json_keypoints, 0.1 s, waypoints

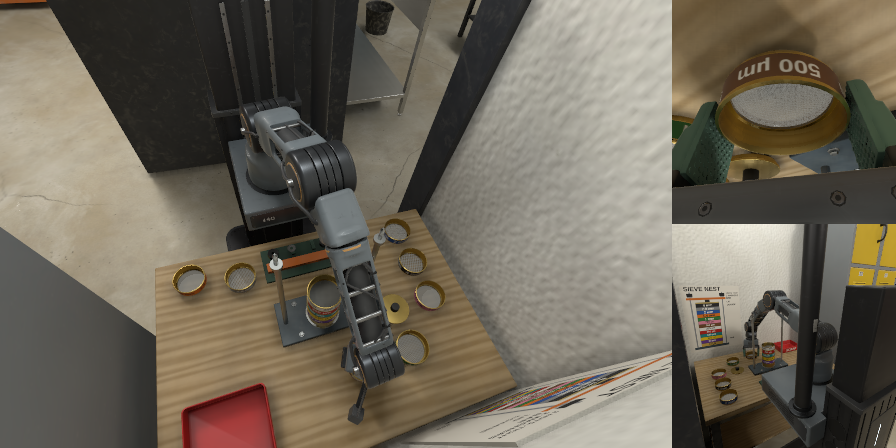R 586 79 39, -18 9 -98, -45 -89 0, 81. Base. Camera 689 -90 807, -52 25 -82, 33 94 8
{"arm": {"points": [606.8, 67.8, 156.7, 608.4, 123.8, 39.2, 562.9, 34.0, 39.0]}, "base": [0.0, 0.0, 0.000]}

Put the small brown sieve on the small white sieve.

{"arm": {"points": [607.9, 68.0, 176.4, 606.5, 119.4, 58.8, 566.0, 37.8, 58.9]}, "base": [0.0, 0.0, 0.001]}
